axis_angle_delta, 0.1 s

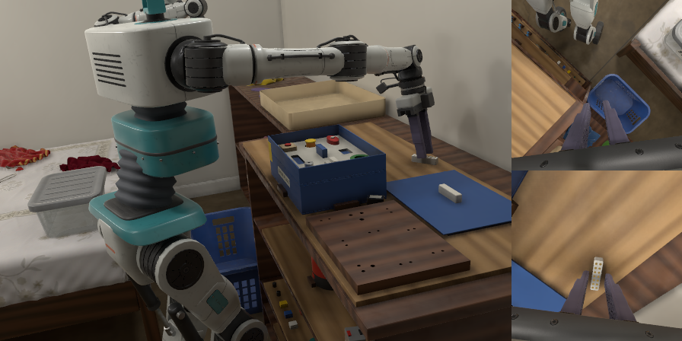R 643 -339 44, 4 -20 -98, 98 19 0, 32. L 375 319 215, 0 0 -100, -46 89 0, 25. Base. Camera -472 -1097 510, 54 76 -35, 79 -61 -10

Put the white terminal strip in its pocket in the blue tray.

right position: 0.0 0.0 -0.8; rotation: -0.32 -0.95 0.00 0.5; gripper: 0.0
base: 0.0 0.0 0.0
